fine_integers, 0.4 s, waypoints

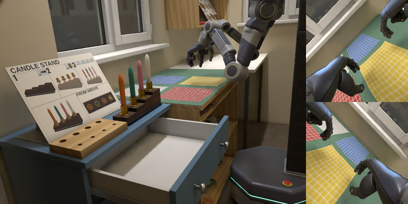R 452 -100 883, 0 0 -100, 98 21 0, 44, tips 15 17 124, 24 76 125, 6 77 125, -10 40 66, -22 39 59. L 451 100 882, 0 0 -100, -98 20 0, 44, tips 15 -17 125, 24 -76 126, 6 -76 125, -10 -40 66, -22 -39 60. Base. Camera -57 1534 1121, 48 -83 -29, -88 -48 -8
45226,-10026,88251,-19746,-24379,17,4411,1500,1725,12416,2396,7600,12522,604,7674,12523,-960,3986,6640,-2154,3862,5932,45075,9987,88231,-19783,24353,-8,4390,1471,-1735,12469,2380,-7644,12554,648,-7606,12519,-977,-4027,6605,-2155,-3887,5968,0,0,0

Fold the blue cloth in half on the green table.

45304,-10043,86280,-19746,-24385,18,4428,1511,1718,12399,2394,7610,12510,605,7615,12492,-965,3997,6582,-2137,3862,5925,45118,10006,86260,-19845,24423,66,4368,1486,-1722,12469,2378,-7650,12551,645,-7613,12515,-979,-4030,6619,-2138,-3887,5970,5,-60,0
